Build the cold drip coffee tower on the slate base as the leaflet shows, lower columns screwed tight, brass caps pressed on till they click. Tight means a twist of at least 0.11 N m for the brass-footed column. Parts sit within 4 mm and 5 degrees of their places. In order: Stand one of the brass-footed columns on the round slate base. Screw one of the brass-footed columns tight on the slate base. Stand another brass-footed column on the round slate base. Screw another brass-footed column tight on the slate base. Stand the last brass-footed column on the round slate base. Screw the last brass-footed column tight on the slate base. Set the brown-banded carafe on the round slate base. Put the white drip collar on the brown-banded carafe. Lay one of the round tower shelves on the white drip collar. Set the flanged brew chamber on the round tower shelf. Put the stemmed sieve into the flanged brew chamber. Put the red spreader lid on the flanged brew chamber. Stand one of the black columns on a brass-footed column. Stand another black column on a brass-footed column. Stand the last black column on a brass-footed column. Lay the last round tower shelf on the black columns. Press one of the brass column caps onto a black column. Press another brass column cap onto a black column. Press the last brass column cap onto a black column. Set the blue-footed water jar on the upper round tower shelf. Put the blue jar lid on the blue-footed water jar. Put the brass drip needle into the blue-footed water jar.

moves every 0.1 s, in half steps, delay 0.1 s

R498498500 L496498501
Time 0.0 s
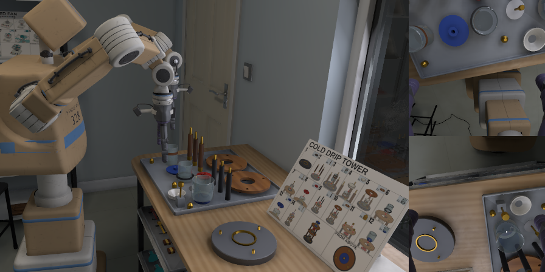C520 R472610524500600500479500598126t500426646i500574647e450524475 L472610603500600500521500402126t500575646i500426647e422528629

R498494500 L496494501
R496484501e514504499 L496484501e503490497
R496468501e522500497 L498468500e503476497
R498456500e522490497 L498456499e503464495
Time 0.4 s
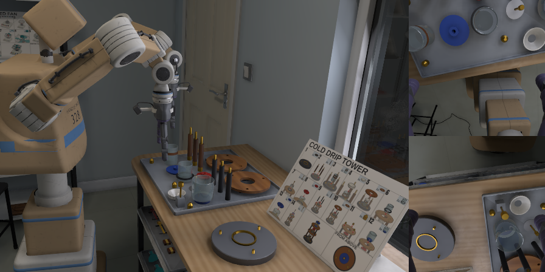C520 R472607524500600500478500598126t500426646i500574647e451525474 L471608603500600500521500402126t500575646i500426647e422527629

R498446499e516480500 L496448499e501458494
R496442499e513474503 L496442501e498454492
R496446501e511472504 L496444501e501456494
R496452501e510470506 L496452501e503458495
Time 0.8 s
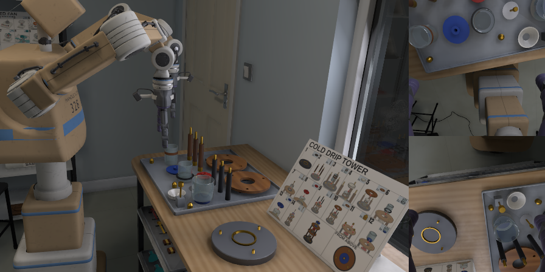C520 R472595524500600500478500598126t500426646i500574647e455519473 L472596602500600500521500402126t500575646i500426647e422515628

R496454501e507466504 L496454501e503460495
R498452500e503462505 L498454500e503460495
R496454501e503460505 L496454501e503462495
R496454501e501458504 L496454501e503460495
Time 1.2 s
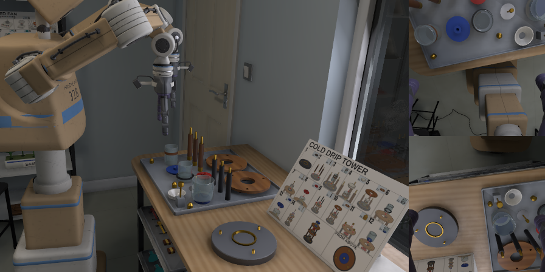C520 R472586524500600500479500598126t500426646i500574647e455511474 L472587602500600500521500402126t500575646i500426647e422507628

R496456501e501458504 L496456501e503460497
R498454500e501456504 L496454501e503460495
R496456501e501458504 L496456501e503462497
R496460501e503462503 L496462501e506464499
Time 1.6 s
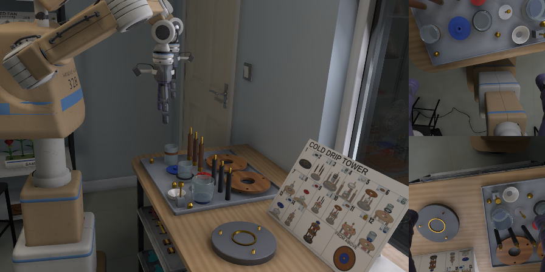C520 R472579524500600500479500598126t500426646i500574647e455504474 L472579602500600500521500402126t500575646i500426647e422500628

R496474501e505474503 L496476501e508476500
hold
hold
hold
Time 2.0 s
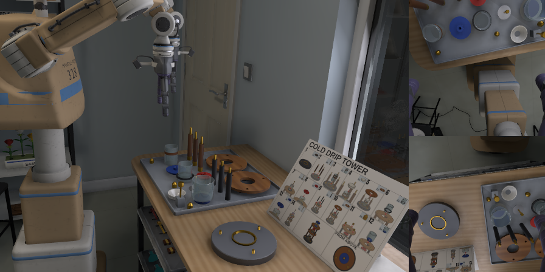C520 R472575524500600500478500598126t500426646i500574647e456498474 L472575603500600500521500402126t500575646i500426647e422494628

hold
hold
L496494501t500492500i500508500
Lt500488500i500512500
Lt500489500i500511500
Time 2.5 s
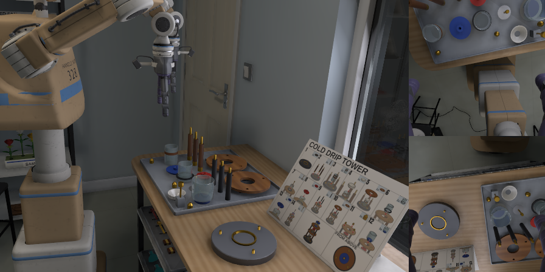C520 R472575524500600500479500598126t500426646i500574647e456499474 L472575603500600500521500402122t500570646i500431647e422494628

Lt500491500i500511500
Lt500494500i500511500
Lt500495500i500511500
Lt500495500i500511500
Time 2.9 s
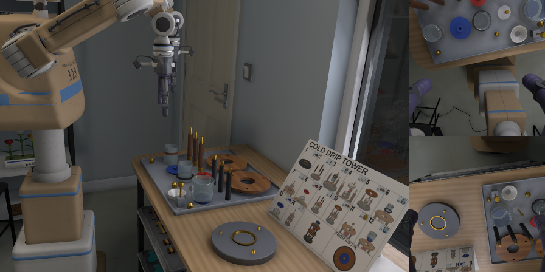C520 R472575524500600500479500598126t500426646i500574647e456499474 L472575603500600500521500402099t500559646i500443647e422494628

Lt500493500i500511500
L494496501t500492500i500511500
L492494502t500492500i500511500
Lt500492500i500512500
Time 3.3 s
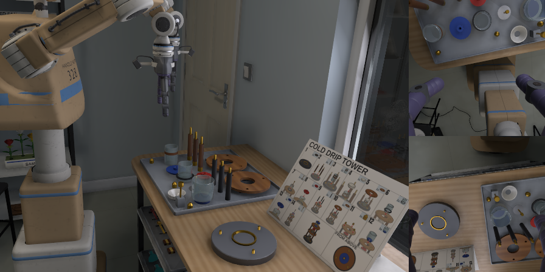C520 R472575524500600500479500598126t500426646i500574647e456499474 L471575603500600500521500402075t500550646i500458647e422494629

Lt500492500i500512500
Lt500492500i500511500
Lt500491500i500506500
Lt500489500i500505500
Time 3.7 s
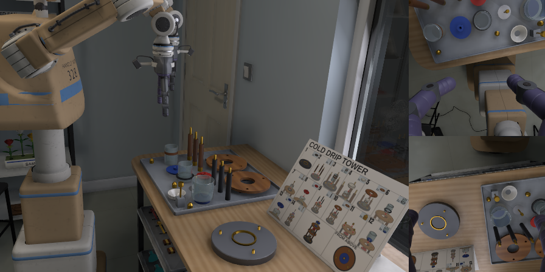C520 R472575524500600500479500598126t500426646i500574647e456499474 L471574603500600500521500402054t500541646i500470647e422494629

Lt500488500
Lt500494498i500512497
Lt500498499i500502499 B500500495
Lt500498500i500498500 B499499484
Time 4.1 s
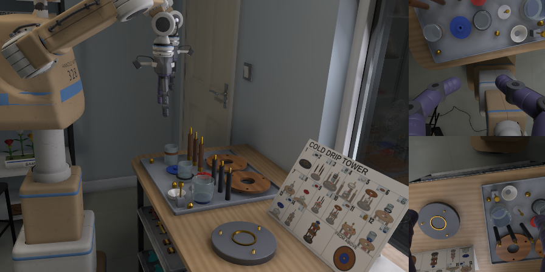C520 R472575524500600500479500598126t500426646i500574647e456499474 L471574603500600500521500402035t500528646i500476647e422494629

B498499470
B497499457
B496499445
B495498436
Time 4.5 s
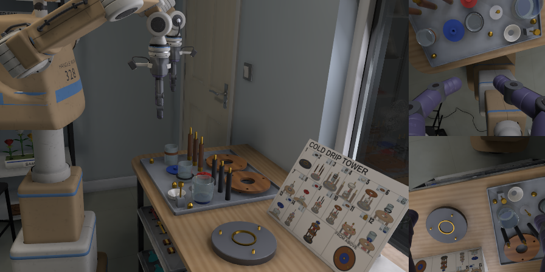C520 R469575516500600500486500599126t500426646i500574647e449499467 L474574595500600500514500401035t500526646i500475646e427494624

L496498499 B494498428
B494498421
B494498419
B494497420
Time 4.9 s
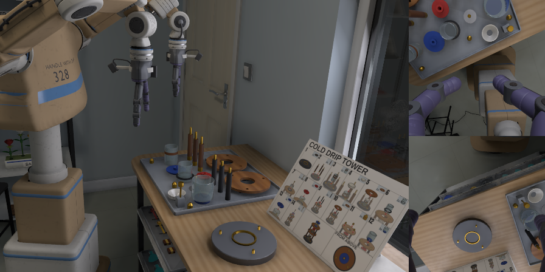C520 R457574494500600500509500600126t500426646i500574647e423499449 L480574569500600500491500400035t500526646i500475646e442494607

B494497423
B495498431
B496499440
B496499450
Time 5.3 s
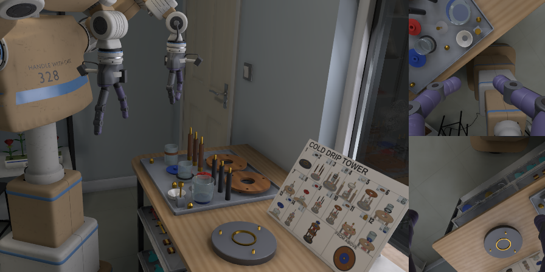C520 R441575476500600500530500596126t500426646i500574647e400499440 L479574545500600500470500404035t500526646i500475646e450494590

B497499463
B498499476
hold
hold
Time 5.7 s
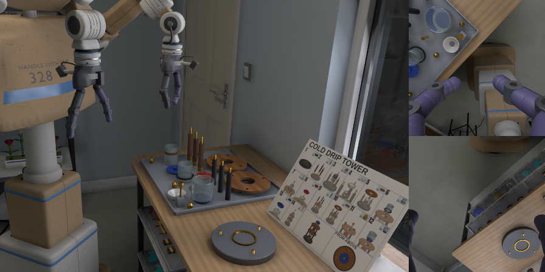C520 R433575469500600500538500592126t500426646i500574647e391499438 L478574535500600500462500408035t500526646i500475646e452494584

hold
hold
hold
hold
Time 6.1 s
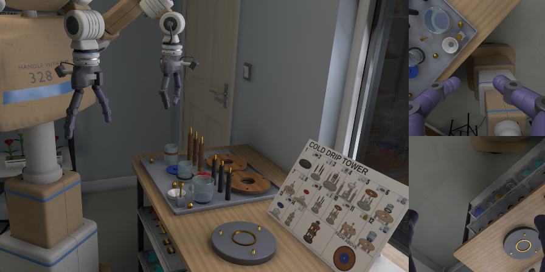C520 R433575469500600500538500592126t500426646i500574647e391499438 L478575534500600500462500408035t500526646i500475646e452494584

L497500503500496500500
L500512508500478500500
L501526514500456500500
L502536518500442500500
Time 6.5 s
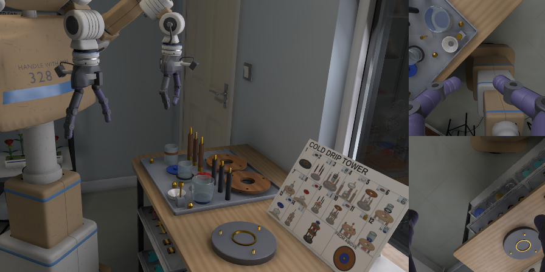C520 R433574469500600500538500592126t500426646i500574647e391499438 L478575535500600500467500406035t500526646i500475646e453494584

L503540520500436500500
L504544526500428500500e523526517
L503546528500422500500e523528521
L504546534500418498500e527534527
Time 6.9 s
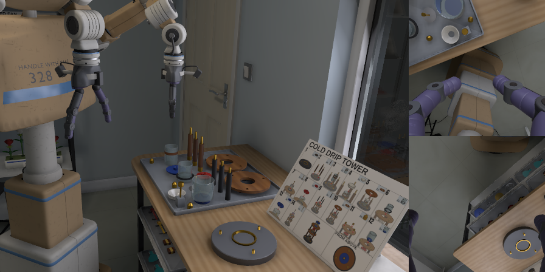C520 R433575469500600500538500592126t500426646i500574647e391499438 L479585539499600500518500402035t500526646i500475646e459501589

L507546539500418500500e530540530
L511546545500420500500
L511544549500420500500
L512540553500420500500e515522540
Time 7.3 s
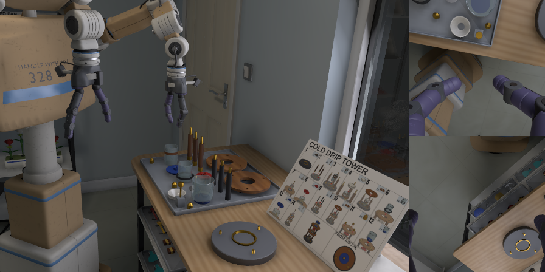C520 R433574469500600500538500592126t500426646i500574647e391498437 L481594546500600500564500423035t500526646i500475646e464507595

L514536558500420500500
L516536566500418500500
L517534572500422500500
L521532581502422500500
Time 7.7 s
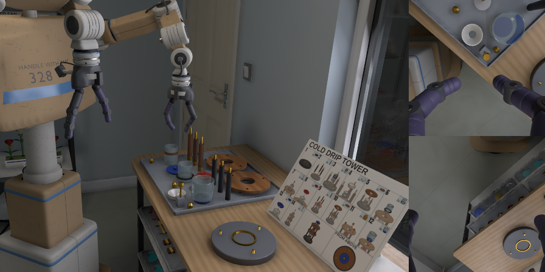C520 R433574469500600500538500592126t500426646i500574647e391499438 L485603559499600500597500476035t500526646i500475646e468514609

L523530589502422500500
L525526597502426500500
L526520603500430500500
L526514603500436500500e488514571
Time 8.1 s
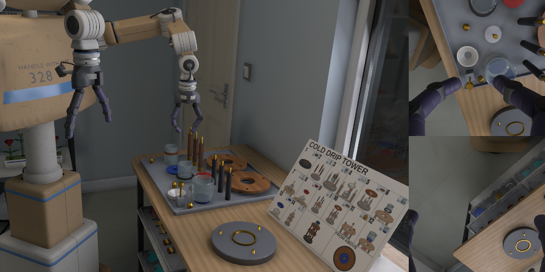C520 R433574469500600500538500592126t500426646i500574647e391499437 L490610578499600500595501530035t500526646i500475646e468520625

L527512605502440500500
L529508604501444498500
L527508605501448498500
L528506609500446500500
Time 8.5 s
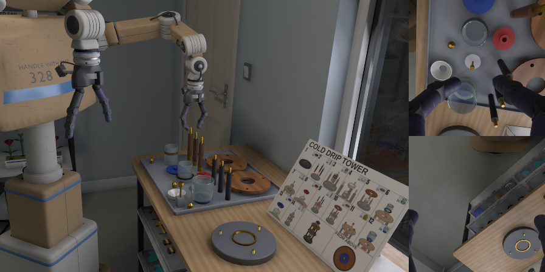C520 R433574470500600500538500592126t500426646i500574647e391499438 L496612597499600500578501563035t500526646i500475646e465522636

L527510605500448500500
L524522595502452500500
L520538577502460500500
L512548551502474500500
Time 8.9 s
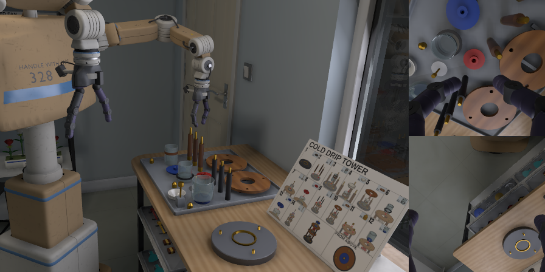C520 R433574470500600500538500592126t500426646i500574647e391499438 L502616618499600499550501587035t500526646i500475646e460526646

L505546523501488498500
L499528506
hold
hold
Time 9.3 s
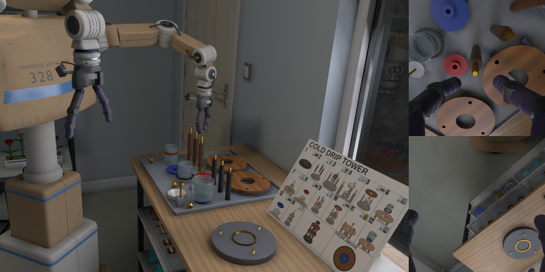C520 R434575470500600500538500592126t500426646i500574647e391499437 L504625625499600500538500592035t500526646i500475646e460531647

hold
hold
hold
L497496497
L497496495
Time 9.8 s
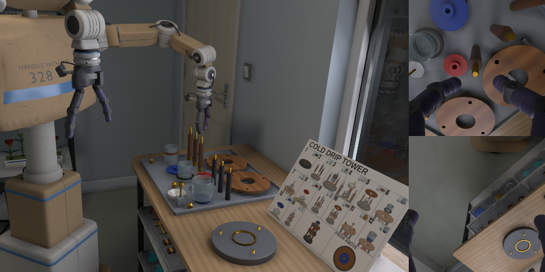C520 R433574470500600500538500592126t500426646i500574647e391499438 L504625625500600500538500592035t500526646i500475646e460531648

L497496495
hold
hold
L496498499
L496514499
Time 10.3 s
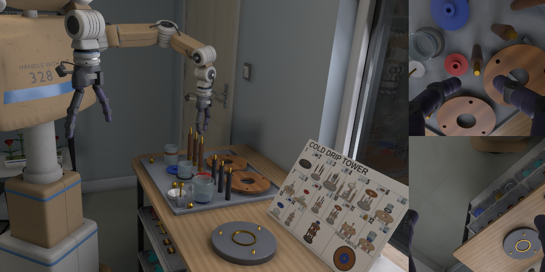C520 R433574470500600500538500592126t500426646i500574647e391499438 L504625625500600500539500592035t500526646i500475646e460531647

L494530499500502500500
L494542499
L496546499
L496546499
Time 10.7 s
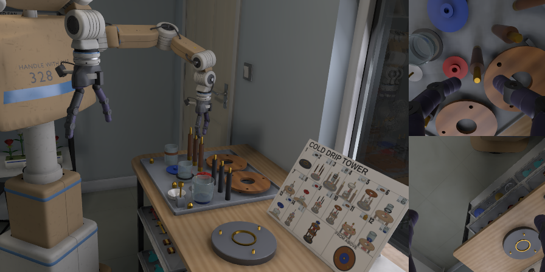C520 R433574470500600500538500592126t500426646i500574647e391499438 L503631625499600500539500592035t500526646i500475646e461534646

L496544499
L496540499
L496532499t500494500i500506500
L498518500t500488500i500512500
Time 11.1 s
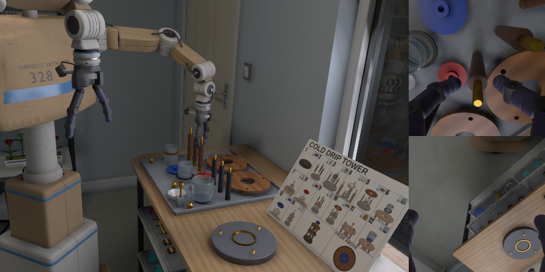C520 R433574470500600500538500592126t500426646i500574647e391499437 L503641625499600500539500592035t500526646i500475646e462540644

Lt500488500i500512500
L498498499t500497499i500504499
Lt500490495i500516493
Lt500480490i500530484
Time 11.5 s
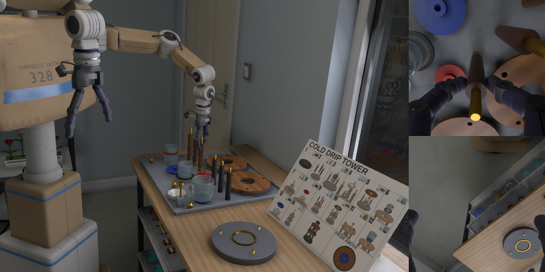C520 R433574470500600500538500592126t500426646i500574647e391499437 L503644625500600500539500592018t500517647i500482647e463541643

Lt500473486i500537478
L496490499
L495468497500498500500
L499442494500494500500
